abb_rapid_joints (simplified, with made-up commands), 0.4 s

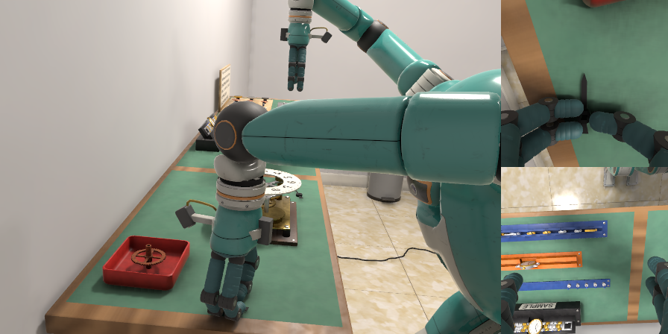R joints 150 98 -89 107 -61 110 134, 416 -338 212, 0 0 -100, 0 100 0, 126, tips 0 -75 146, 12 74 147, -12 74 147. L joints 117 95 -89 107 -80 81 -71, 490 377 -2, 1 3 -100, -29 -96 -3, 5, tips 0 13 128, 12 -9 130, -12 -9 130. Torso joints 359. Base. Camera 446 903 355, 6 -95 -30, -100 -8 5
T_ROB_R: MoveAbsJ [150.4,98.1,-89.0,107.1,-61.1,109.9,134.1], v10, fine, tool0;
T_ROB_R: g_MoveTo 126.1;
T_ROB_R: Set_thumb [0.0,-74.9,145.6];
T_ROB_R: Set_index [11.5,73.6,146.7];
T_ROB_R: Set_middle [-11.5,73.6,146.7];
T_ROB_L: MoveAbsJ [116.6,95.5,-89.5,106.6,-79.9,81.0,-71.1], v10, fine, tool0;
T_ROB_L: g_MoveTo 5.1;
T_ROB_L: Set_thumb [0.0,13.1,128.3];
T_ROB_L: Set_index [11.5,-9.3,130.0];
T_ROB_L: Set_middle [-11.5,-8.9,129.8];
Set_torso [359.1];
Set_base [0.0,0.0,0.0];

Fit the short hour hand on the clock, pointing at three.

T_ROB_R: MoveAbsJ [150.4,98.2,-89.0,107.1,-61.1,109.9,134.1], v10, fine, tool0;
T_ROB_L: MoveAbsJ [117.5,95.2,-88.6,106.9,-79.3,82.7,-71.5], v30, fine, tool0;
T_ROB_L: g_MoveTo 0.4;
T_ROB_L: Set_thumb [0.0,10.2,127.5];
T_ROB_L: Set_index [11.5,-7.5,129.5];
T_ROB_L: Set_middle [-11.5,-7.5,129.1];
Set_base [-0.1,-0.1,0.0];
